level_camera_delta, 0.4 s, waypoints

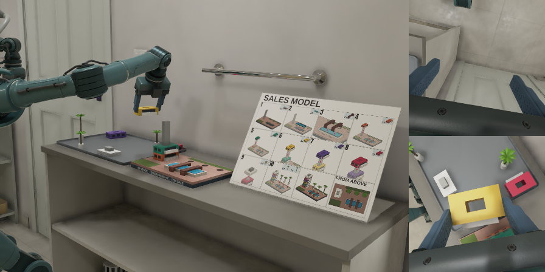R -197 226 1536, -25 86 44, 87 0 50, 75. L -783 230 1812, 0 100 0, -74 0 68, 110. Base. Camera 1216, 0 21 98, 100 -2 0

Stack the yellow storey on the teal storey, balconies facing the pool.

R581499429499470499490 L500500500 B500500500
